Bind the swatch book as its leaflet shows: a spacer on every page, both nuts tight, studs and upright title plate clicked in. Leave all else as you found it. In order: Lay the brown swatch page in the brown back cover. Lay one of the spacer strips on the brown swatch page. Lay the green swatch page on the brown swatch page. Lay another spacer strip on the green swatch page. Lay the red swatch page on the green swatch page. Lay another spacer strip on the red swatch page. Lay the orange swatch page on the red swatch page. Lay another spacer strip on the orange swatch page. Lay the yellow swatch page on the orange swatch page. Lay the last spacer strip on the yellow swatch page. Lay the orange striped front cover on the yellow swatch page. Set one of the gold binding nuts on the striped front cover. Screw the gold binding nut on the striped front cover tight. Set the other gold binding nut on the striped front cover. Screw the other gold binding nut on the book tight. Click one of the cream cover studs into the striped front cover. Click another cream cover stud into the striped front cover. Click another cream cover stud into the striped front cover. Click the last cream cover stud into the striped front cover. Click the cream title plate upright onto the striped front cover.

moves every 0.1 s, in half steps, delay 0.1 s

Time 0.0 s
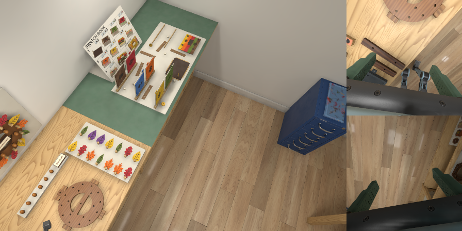C563 R501792200500600500400500499110e576749182 L404780233500600500600500500110e351740181

hold
R500496500 L500496500
R500488500e497512508 L501488498e500510507
R500478500e496514512 L501476498e499510512
R500468500e496502509 L500468500e500500510
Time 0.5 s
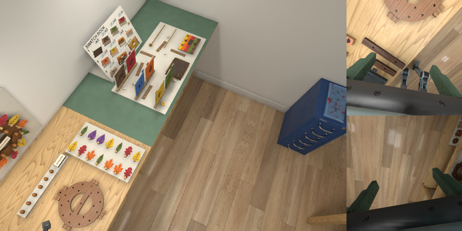C563 R501790200500600500400500499110e575750183 L405778233500600500600500500110e351741181

R500458500e494490508 L500458500e504488508
R500452500e492484507 L501452498500500500500e505482506
R500442500503500500500e491476506 L500442500e508476506
R500448500e493472502 L500448500e508474503
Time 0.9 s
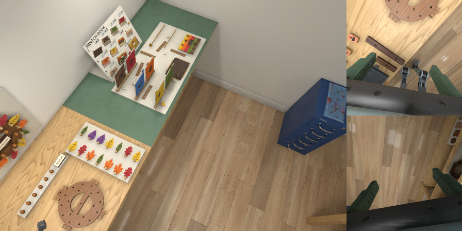C563 R501780200500600500400500499110e574748184 L404768233500600500600500500110e352739183

R500458500e494474501 L500458500e506474502
R500458500e496472499 L501458498e504472501
R500454500e494466498 L500454500502500501500e506466499
R501454498e495466496 L500454500e506466499
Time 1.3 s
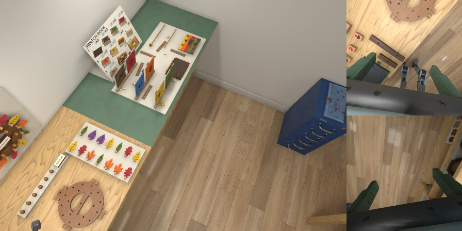C563 R501769200500600501400500499110e573742184 L404757233500600501600500500110e353733184

R498454499e496464495 L500454500e507464498
R500454500e495460494 L501452498501500498500e506460495
R500462500e498466493 L501460498e505466496
R501462498e496468492 L500460500e508468496
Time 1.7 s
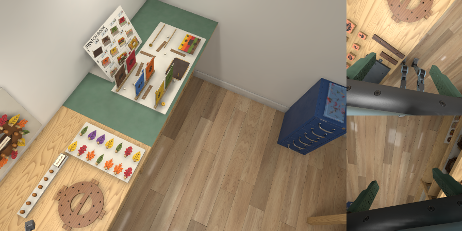C563 R501760200500600501400500499110e572734183 L404747232500600501600500501110e355725183

R500452500503500500500e494460491 L500452500e509460494
R500456500e496462489 L501458498e509462492
R498462499e497464488 L500462497e509466492
R498460499e496462485 L498458499502500501500e510464490
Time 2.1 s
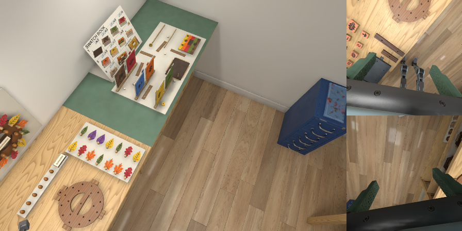C563 R501750199500600502400500499110e571726182 L404738232500600501600500501110e356717182

R500462500e496462482 L500460500e514464488
R501460498e496460479 L500460500e518462486
R501462498e494462475 L500464500e519464484
R500472500497500500500e492466474 L502474501e523468482
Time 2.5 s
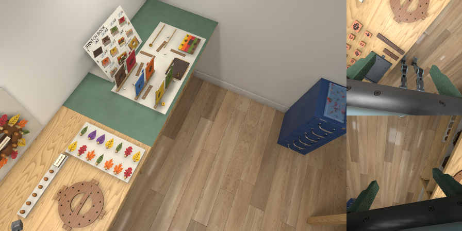C563 R501740199500600502400500499110e569716176 L404728232500600502600500501110e361707178

R500484503e492474474 L500486503497500500500e523474482
R501496506497500500500e494492485 L499500504e519488492
R500504503e494506498 L499510504497500500500
R499504502 L500508503
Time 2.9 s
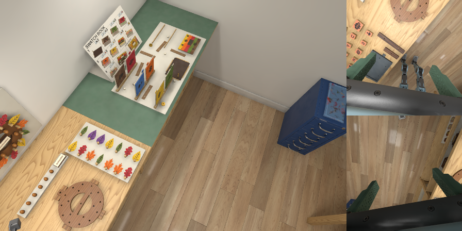C563 R501739200500600500400500499110e568713173 L404727233500600500600500501110e364703176

hold
hold
R501496498500500500500
hold
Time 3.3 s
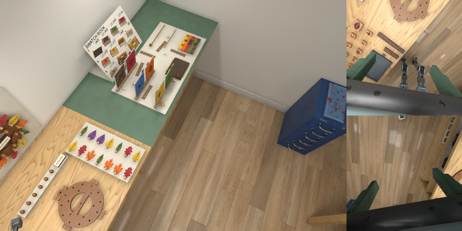C563 R501739200499600500400499499110e568714173 L404727233500600500600500501110e364704176

R500498500 B503498501
B507495504
B511491506
B515488508
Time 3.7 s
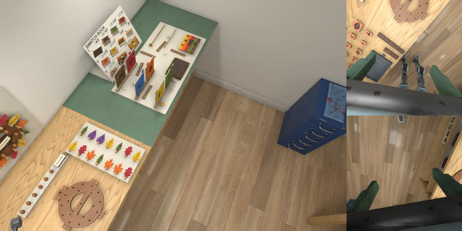C563 R502739203500600500400500498110e569714177 L405727235500600500600500502110e365704178

B520485510
B524482513
B527479515
B530477517
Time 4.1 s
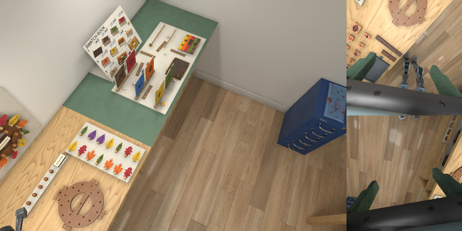C563 R505739212500600500400500495110e572714186 L407727241500600500600500505110e369704182

B534474518
B538472520
L500500503 B541470521
B542468523
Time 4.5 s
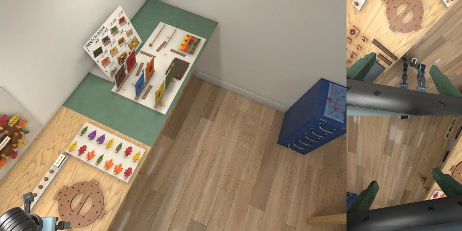C563 R510739230500600500401500489110e578714207 L410727253500600500599500510110e375704192

B545466524
B547465525
B549464526
B550463527
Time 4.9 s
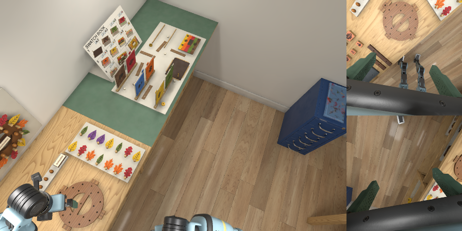C563 R515739253500600500402500482110e584714234 L414727269500600500598500517110e383704205

B552462528
B551462527
B551461527
B551462527
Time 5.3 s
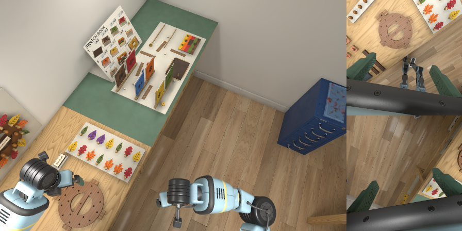C563 R518739279500600500403499474110e588714266 L416727287500600500597500525110e390704220

B552462528
B551463527
B549463526
B547464525
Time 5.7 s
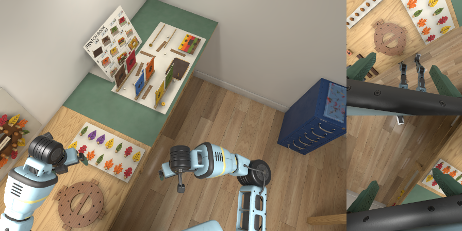C563 R519739306500600500406500466110e590714298 L416727305500600500594500533110e396704236

B545466524
B542468523
B540471521
B538472520
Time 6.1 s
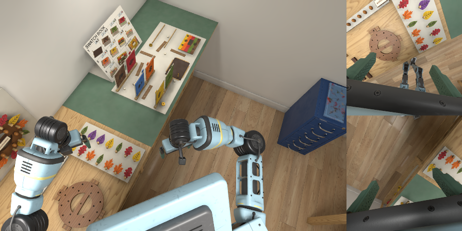C563 R518739329500600500408499460110e590714327 L416727321500600500592500540110e401704251

B534474518
B530477517
B527479515
B523482512
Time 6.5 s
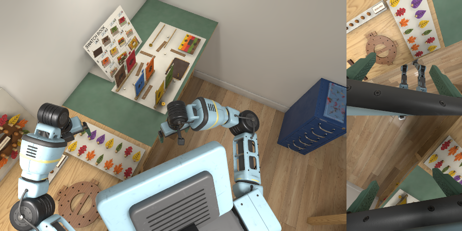C563 R516739346500600499411499455110e588714349 L415727333500600500589501545110e404704263

B519485510
B516489508
B511492506
B507495504
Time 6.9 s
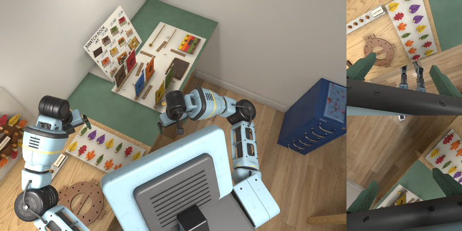C563 R515739355500600499412499452110e586714362 L414727339500600500588501547110e405704270

hold
B501498501
B501496501
B502494503
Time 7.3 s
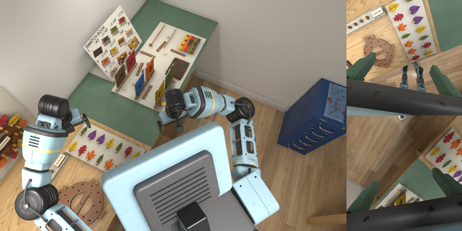C563 R515739356500600500412500452110e586714365 L414727340500600500588500548110e405704271

B504492504
B505490505
B506487506
B507485507
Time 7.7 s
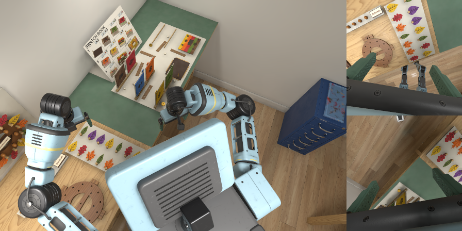C563 R516739360500600500413500451110e587714368 L415727342500600500587500549110e407704272

B508483508
B509480509
B510478510
B511476511
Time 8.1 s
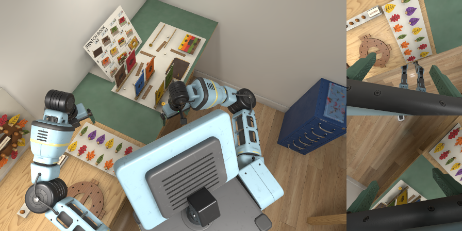C563 R518739366500600500414500448110e589714376 L418727346500600500586500551110e412704276

B511475512
B512473513
B513472514
B514470514
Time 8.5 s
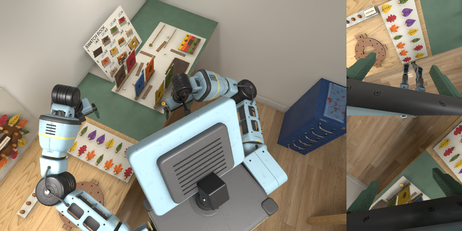C563 R521739376500600500416500445110e592714388 L422727351500600500584500554110e418704281

B515468515
B516466516
B516465517
B517464517
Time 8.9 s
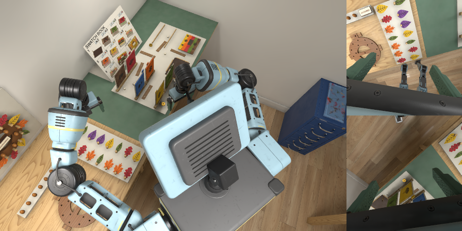C563 R524739388500600500419500442110e594714402 L426727359500600500581500558110e425704288

B517463517
B517462518
B518462519
B518461519
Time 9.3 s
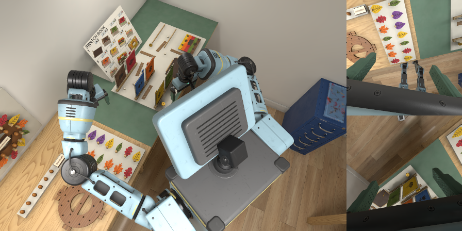C563 R528739402500600500422500437110e596714420 L431727368500600500578500562110e434704297

B518461518
B519460519
B519460519
B519459519
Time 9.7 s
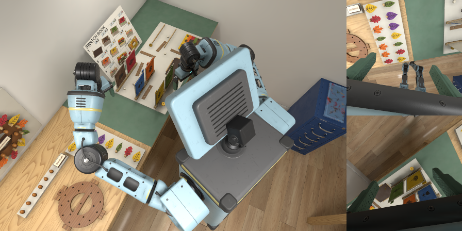C563 R530739417500600500426500433110e597714439 L436727377500600500574500567110e442704307

B519459519
B519459520
B518460520
B518460519
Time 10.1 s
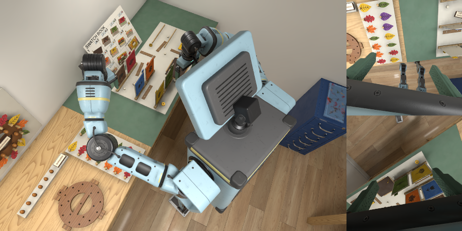C563 R532739432500600500430500429110e598714458 L440727387500600500570500571110e450704318

B518461518
B518462518
B517464517
B517464517
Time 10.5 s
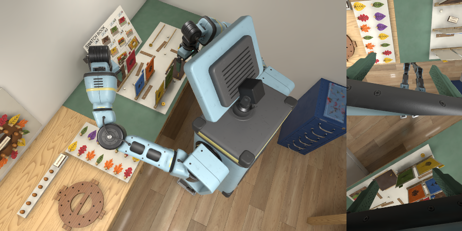C563 R532739447500600499434499425110e597714477 L443727398500600500566500575110e458704328

B516464517
B516466517
B515468515
B514469514
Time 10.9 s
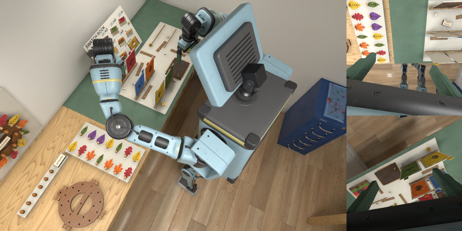C563 R532739461500600499438499422110e595714494 L446727406500600500563501578110e464704338

B513470514
B513472514
B512474513
B511476511
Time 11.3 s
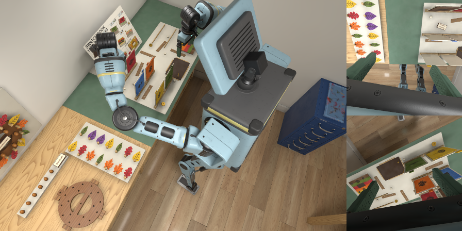C563 R532739472500600499441499419110e593714508 L448727414500600500559500581110e468704347

B510478510
B509480509
B509481509
B508484508
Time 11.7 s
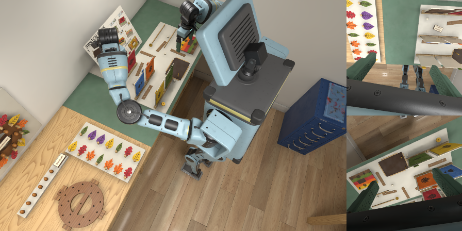C563 R531739480500600499444499417110e591714518 L449727420500600500557500582110e472704354

B506486507
B505488505
B504491504
B503493503
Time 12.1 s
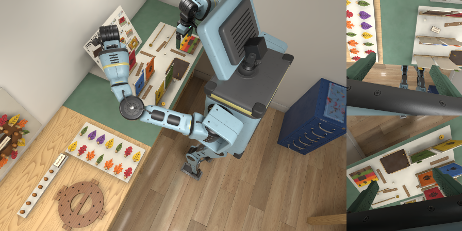C563 R530739485500600499445499416110e590714525 L449727423500600500555500583110e474704358

B502495503
hold
hold
hold
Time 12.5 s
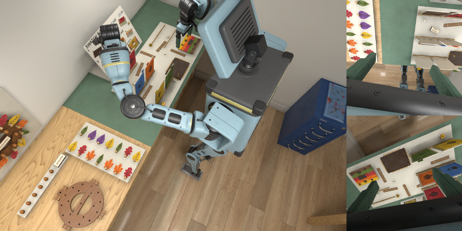C563 R530739487500600499446499416110e589714528 L449727424500600500555501584110e474704359

L515500476e497492468
L533500457e497482435
L547498435e500474410
L556498422e507468398
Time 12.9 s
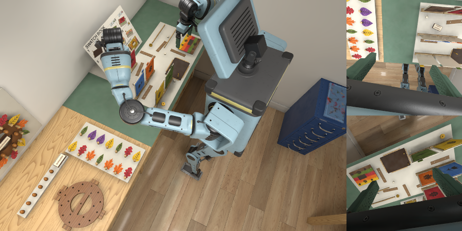C563 R530739487500600499446499416110e589714527 L454727418499600500555501584110e474702353

L562498414e516464392
L562500414e522474398
L561498416e523492407
L564500415e522506411
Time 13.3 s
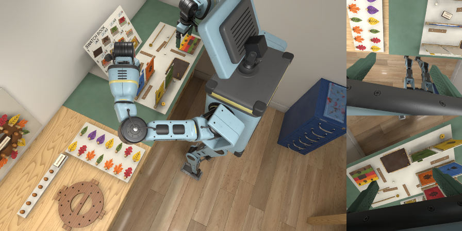C563 R530739486500600500446499416110e589713527 L467727400499600500555501584110e477696331

L563498417
L561498416500500497500
L561496416
L559498419
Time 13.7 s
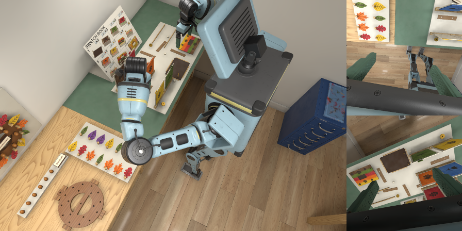C563 R530739487500600499446499416110e589714528 L480727382499600500555500584110e482698313

L548498436
L533498453
L516498475
L506500492
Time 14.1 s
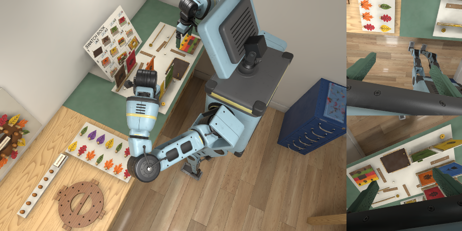C563 R530739486500600499446499416110e589714528 L489727369499600500555501584110e488702300

hold
hold
hold
R500500497
R496502495497502500500
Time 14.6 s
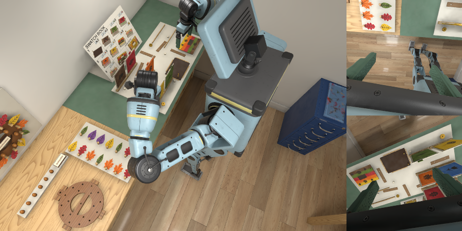C563 R530739486500600500446499416110e589714528 L490727369500600499555501584110e489702299

R494504488493502502500
R489504482489504502500e501500498
R486504475485504504500e498498499
R484504468482506504500e498502499
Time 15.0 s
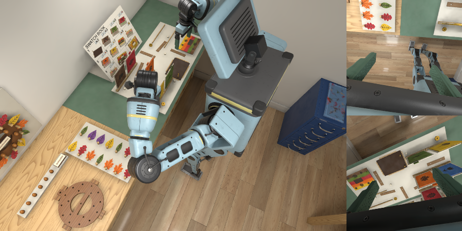C563 R528739483499600494444494417110e589714527 L490727369500600499555501584110e489702299

R481508463478510503500e496508499
R477500455475510504500e495504496
R475502451471512505500e494508498
R471498445466516505500e494508498
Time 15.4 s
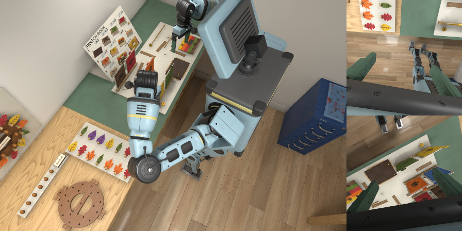C563 R524740475495597477439479424110e588715527 L490727369500600499555501584110e489702299

R469496441463518502500e494510498
R464486438460520503500e494508495
R463484437457522500500e494512495
R458476436453524499500e491512496
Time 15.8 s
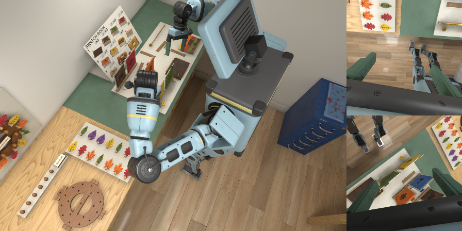C563 R517738462488587452430458442110e586717526 L490727369500600499555501584110e489702299

R453470439450528497500e491514496
R449464444448530496500e491514496
R446456449445532493500e492514494
R441452455442534491500e492516494 L500500500
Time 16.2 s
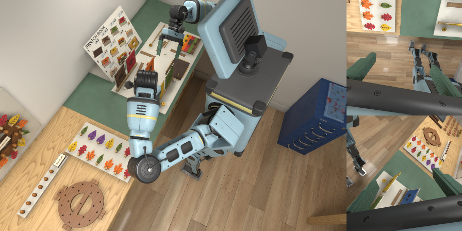C563 R507731449477565427420445476110e584719525 L490727369500600499555501584110e489702299

R435446466441538488500e492514494
R430446480441538485500e491516496
R426446492439540484500e490516493
R421448505436542482500e490518493
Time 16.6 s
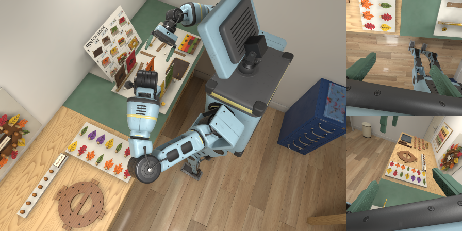C563 R490719443457528414414457529110e581723523 L490727369500600499555501584110e489702299

R420448520436542485500e490516493
R419460531438542483500e489520492
R417464543439542484500e488520489
R420472553442544487500e487520488
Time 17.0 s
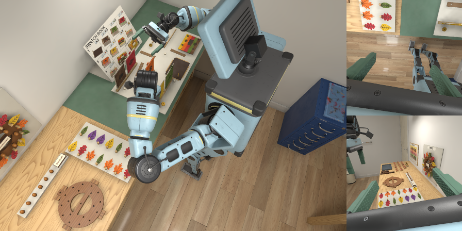C563 R475710448436500423424486563110e579726522 L490727369500600499555501584110e489702299

R424486561447544487500e487522488
R430496563453544489500
R437508560460546493500
R444520558469546491500e482524481
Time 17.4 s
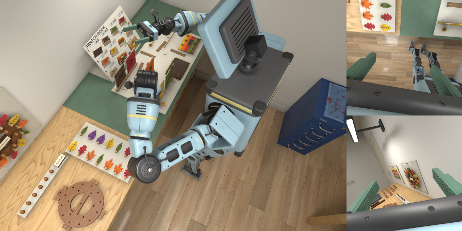C563 R459707461415483451448520583110e576730519 L490727369500600499555501584110e489702299

R451532555476546489500
R458544549485544486500e480524477
R466550542492544484500e479524474
R475560536497540480500e479524474
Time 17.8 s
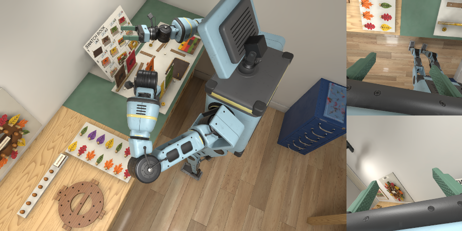C563 R449715472402485484480537591110e572734515 L490727369500600499555501584110e489702299

R484568528501538476500e481522476
R492574521505534471500e482522474
R498574513509528469500e482520474
R504574508510524467500e484518475
